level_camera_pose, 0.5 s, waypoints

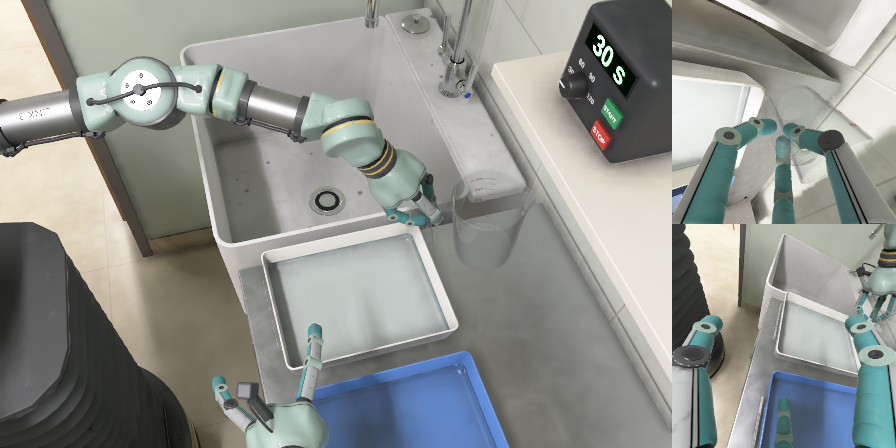R -58 795 296, -12 54 83, 99 8 10, 142, tips 0 -82 147, 71 41 147, -71 41 147. L 166 842 600, 60 80 -4, 35 -21 91, 9, tips 0 8 146, 15 -9 147, -9 -7 146. Camera 1255, 1 82 57, 100 -1 0
R485699324488554583599508510142t500500500i500500500m500500500 L541710400560580496535479591009t500500500i500500500m500500500

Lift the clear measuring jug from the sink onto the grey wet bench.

L542710400560580496535479591016t500507500i505498500m495497500
